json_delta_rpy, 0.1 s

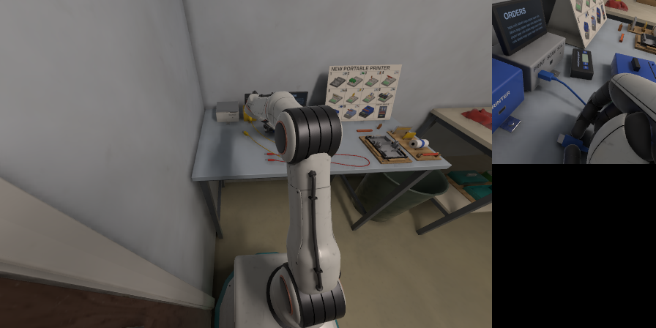R 784 -49 3, 41 3 -91, 7 -100 0, 2, tips 25 50 154, 26 83 156, 9 63 92, -15 60 82, -31 58 75. Base. Camera 21 152 562, 68 -4 -73, -5 -100 0

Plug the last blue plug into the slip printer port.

{"arm": {"position": {"x": -0.1, "y": -0.4, "z": 1.0}, "grip": 0.00}}
